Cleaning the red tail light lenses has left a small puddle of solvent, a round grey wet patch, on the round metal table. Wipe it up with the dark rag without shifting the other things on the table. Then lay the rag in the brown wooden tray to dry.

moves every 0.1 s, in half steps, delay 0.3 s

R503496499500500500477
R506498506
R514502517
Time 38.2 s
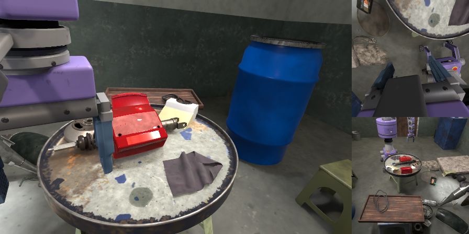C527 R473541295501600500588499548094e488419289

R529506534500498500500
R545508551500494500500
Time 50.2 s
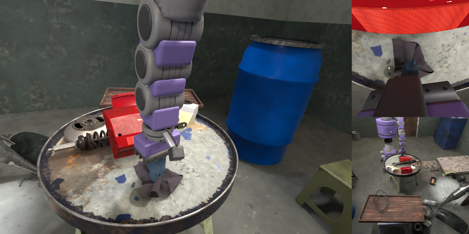C527 R496588343501600500578500562003e508468328

R440498463
R446498465
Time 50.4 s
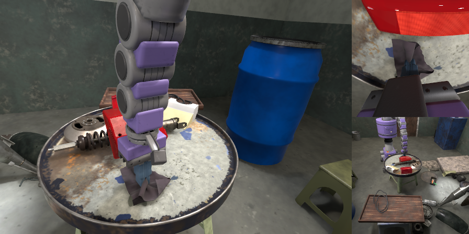C527 R488588340501600500578499562003e502469324

R461498463
R481498461
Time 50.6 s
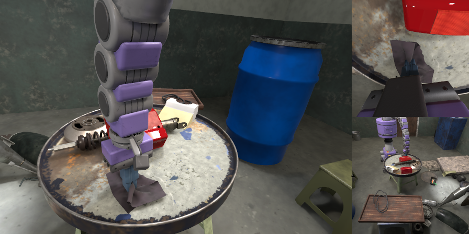C527 R481588336501600500578499562003e497469319

R499498462
R518498470
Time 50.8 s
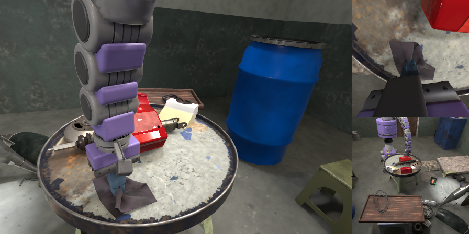C527 R476588332501600500578499562003e493470315

R536498478
R550498488
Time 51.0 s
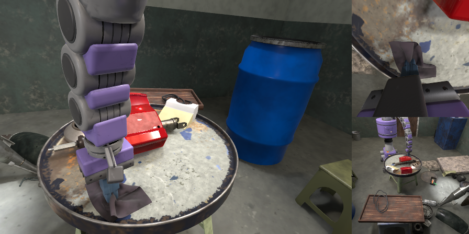C527 R474588328501600500578500562003e491470312

R562498502
R565498514
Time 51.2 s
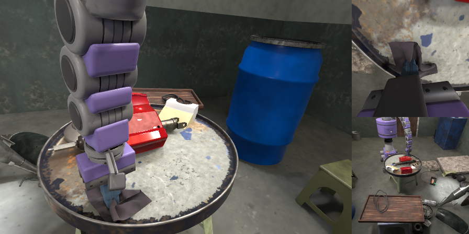C527 R477588325500600500578500562003e491469310

R564498524
R557498532
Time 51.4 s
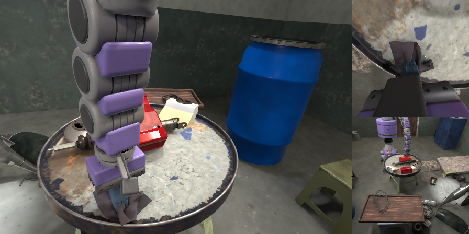C527 R482588324500600500578500562003e493467311

R541498538
R524498539
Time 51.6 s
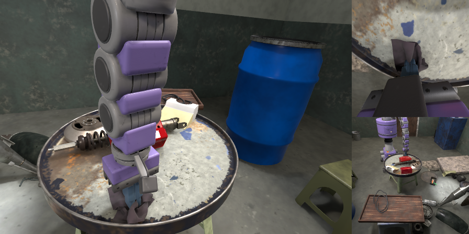C527 R489588326500600500578500562003e497466315

R504498535
R487498529
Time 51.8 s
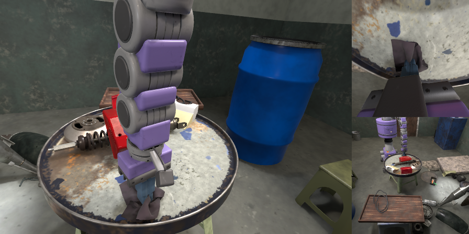C527 R495588329500600500578500562003e501466319

R468498523
R452498512
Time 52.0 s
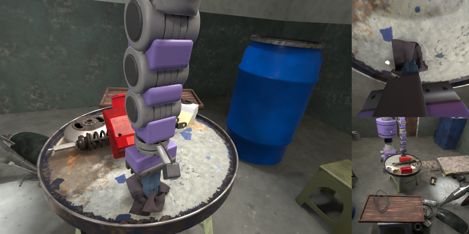C527 R496588334500600500578500562003e504466322

R442498497
R435498488
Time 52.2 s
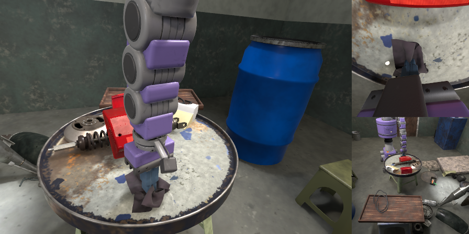C527 R494588337500600500578500562003e504467324

R440498477
R447498469
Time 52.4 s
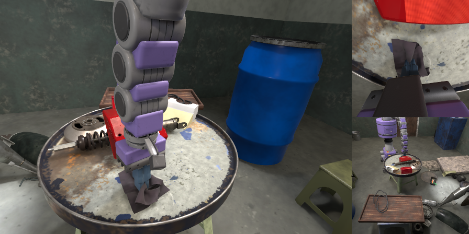C527 R488588337501600499578500562003e501468322

R462498461
R479498458
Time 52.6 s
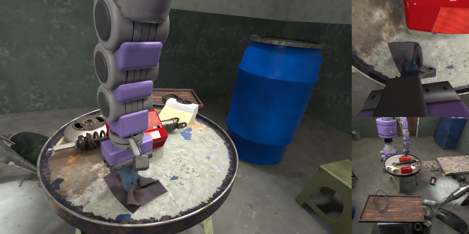C527 R481588336501600500578500562003e497469319

R499498462
R516498469
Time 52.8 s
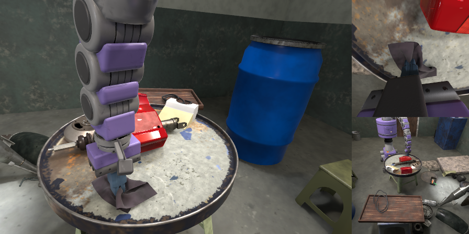C527 R476588332501600500578500562003e494470316

R534498477
R550498486
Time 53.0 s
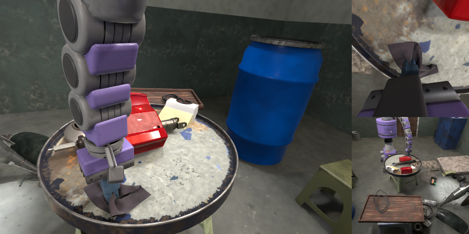C527 R474588328500600500578500562003e491470312

R563498500
R565498514
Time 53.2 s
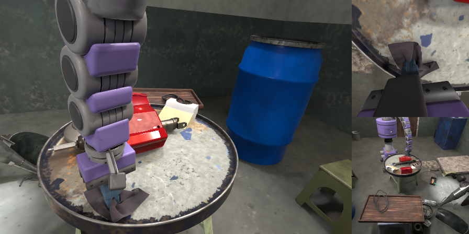C527 R476588325500600500578500562003e491469311

R561498525
R553498531
